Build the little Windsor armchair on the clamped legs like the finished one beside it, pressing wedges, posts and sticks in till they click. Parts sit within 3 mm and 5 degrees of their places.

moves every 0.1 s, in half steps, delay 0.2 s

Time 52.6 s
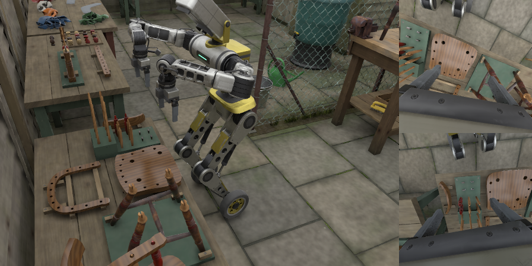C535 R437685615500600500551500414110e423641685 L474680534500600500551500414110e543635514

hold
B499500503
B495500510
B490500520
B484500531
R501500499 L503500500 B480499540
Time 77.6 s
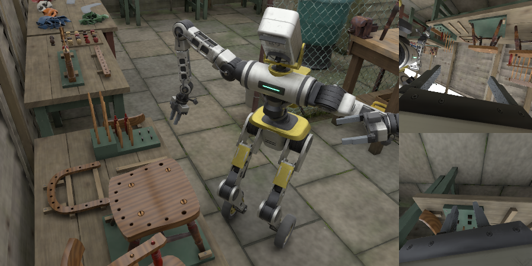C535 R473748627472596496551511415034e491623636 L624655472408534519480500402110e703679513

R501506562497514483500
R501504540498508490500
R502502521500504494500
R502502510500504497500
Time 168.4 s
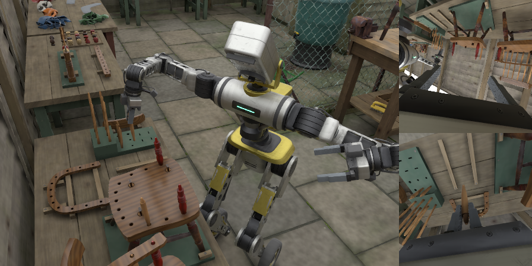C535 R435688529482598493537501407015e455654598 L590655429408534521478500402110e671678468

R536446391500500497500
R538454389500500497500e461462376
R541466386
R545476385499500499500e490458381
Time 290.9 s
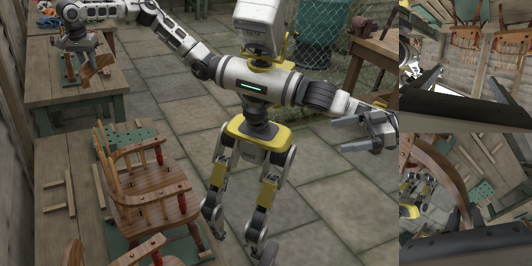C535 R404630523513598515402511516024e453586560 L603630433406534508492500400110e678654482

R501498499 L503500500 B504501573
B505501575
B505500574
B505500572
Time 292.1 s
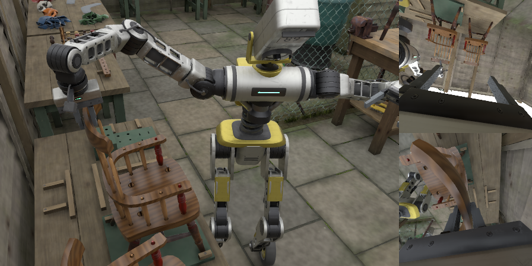C535 R428630437503598520408510463024e451586493 L645630461416534459544500410110e684654542

hold
R500500500 L500500500
hold
hold
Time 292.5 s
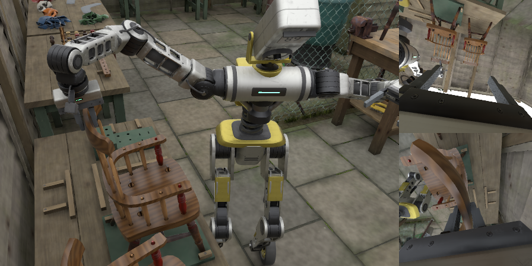C535 R428630437503598520408511463024e450586493 L645630461416534459544500410110e684653542

hold
R506512500
R510524498
R507526498
R506522500
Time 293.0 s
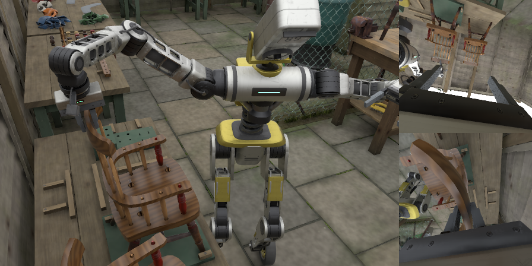C535 R429632437503598520408510463024e450587494 L645630461416534459544500410110e684653542

R504520501
R501518501
R501518501
R503518500
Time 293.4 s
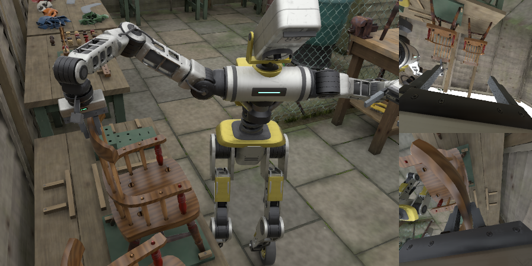C535 R430637437503598520408510463024e448589495 L645630461416534459544500410110e684653542

R503516500
R501510501
R501506501
hold
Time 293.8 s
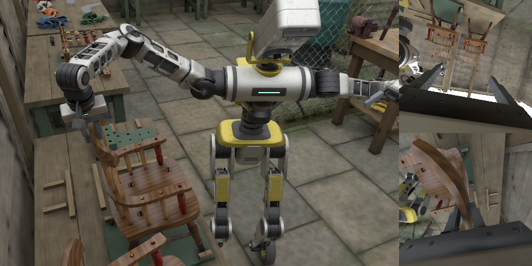C535 R430640437503598520408510463024e448590495 L645630461416534459544500410110e684653542

hold
R500500500
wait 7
R500500500500500500532
hold
hold
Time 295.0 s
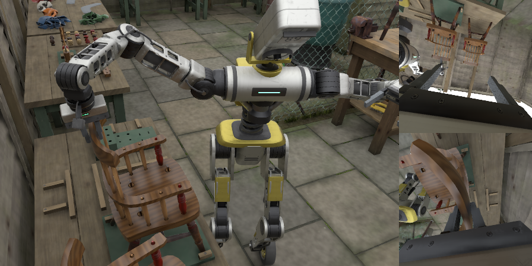C535 R430640437503598520408510463032e448590495 L645630461416534459544500410110e684653542

hold
R500496500
R499478499
R497456500
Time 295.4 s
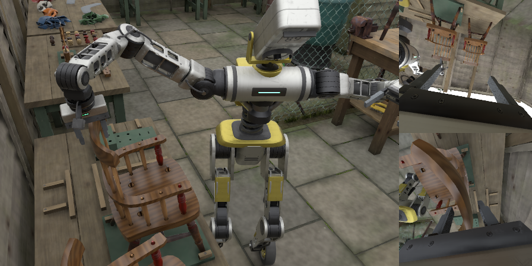C535 R430640437503598520408510463056e448590495 L645630461416534459544500410110e684653542

R500438503
R509436514
R530456538e518466539
R553480563e512470573
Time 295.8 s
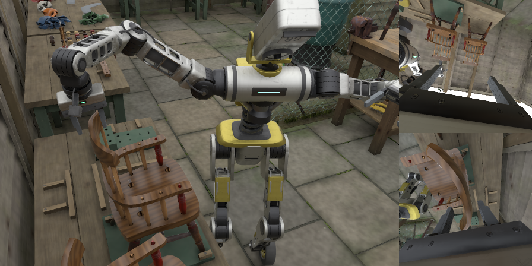C535 R431628438503598520408510463056e451586495 L645630461416534459544500410110e684653542

R565494574e503486586
R565500574e501498585
R563502573e505500578
R560500567
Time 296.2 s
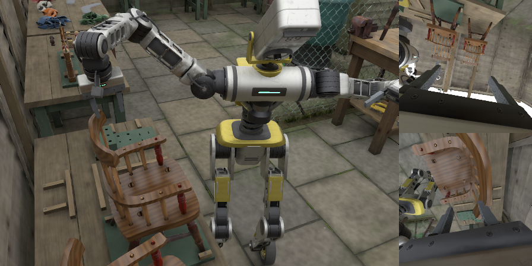C535 R444626453503598519408510463056e453582513 L645630461416534459544500410110e684654542

R548500554
R535500539
R523500525
R514500514
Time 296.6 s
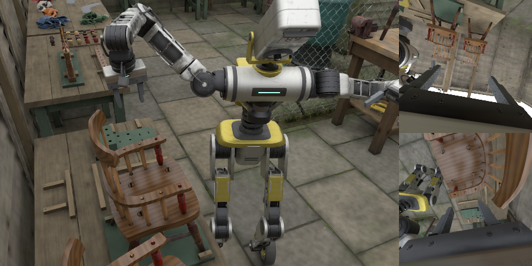C535 R455626465503598519408510463056e455582525 L645630461416534459544500410110e684654542

R507500507
R503500503
hold
hold
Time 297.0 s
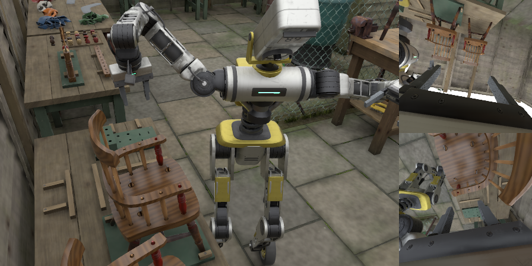C535 R457626467503598520408510463056e456582527 L645630461416534459544500410110e684654542

hold
hold
hold
hold
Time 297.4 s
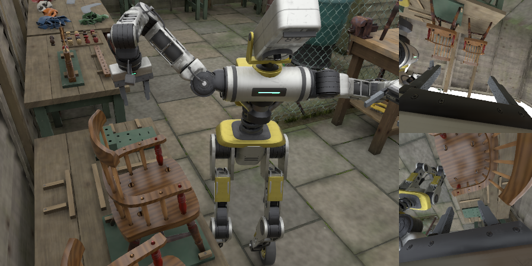C535 R457626467503598520408510463056e456582527 L645630461416534459544500410110e684654542

hold
hold
hold
hold
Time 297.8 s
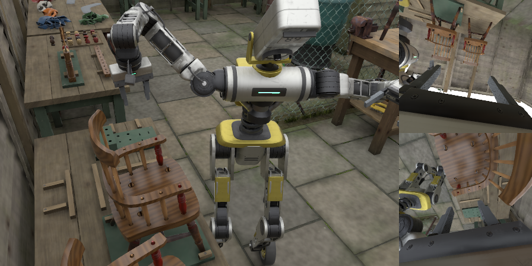C535 R457626467503598520408510463056e456582527 L645630461416534459544500410110e684654542

done
